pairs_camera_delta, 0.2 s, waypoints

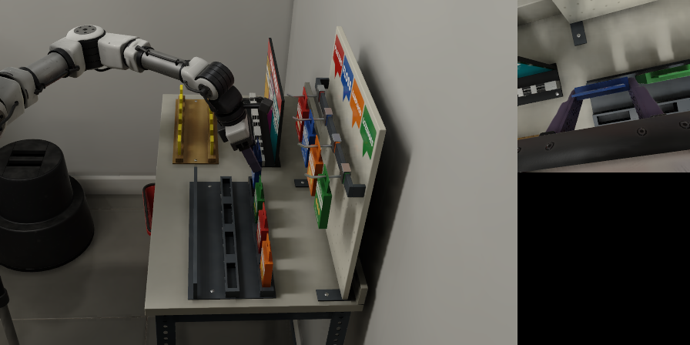R -11 -36 1458, 37 72 59, 8 61 -79, 64. Base. Camera 971, 6 -79 -61

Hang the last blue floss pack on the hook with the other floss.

position x=+4 y=-37 z=-29 grip=-2 | base forward=+0 left=+0 turn_left=+0.0
